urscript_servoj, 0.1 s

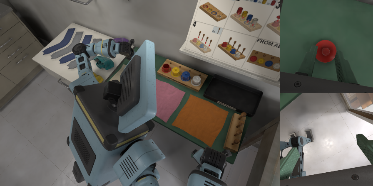R joints 65 125 -22 136 120 -78 27, 299 -418 935, 0 0 -100, 0 -100 0, 110. L joints 121 80 -84 126 68 -83 67, 487 403 851, 40 15 -90, 34 -94 0, 34. Torso joints 288. Base. Camera 108 -400 1813, 19 48 -85, 80 -58 -15
servoj([1.1374, 2.1734, -0.3856, 2.3705, 2.0926, -1.3627, 0.4697]) # right
rq_move(0) # right
servoj([2.1169, 1.3965, -1.4576, 2.2067, 1.1938, -1.4478, 1.1766]) # left
rq_move(175) # left
set_torso([0.288])
set_base([0.000, 0.000, 0.0000])

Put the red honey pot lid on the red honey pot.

servoj([2.1119, 1.3945, -1.4602, 2.2048, 1.1880, -1.4427, 1.1785]) # left
rq_move(174) # left
set_base([0.000, 0.000, 0.0001])
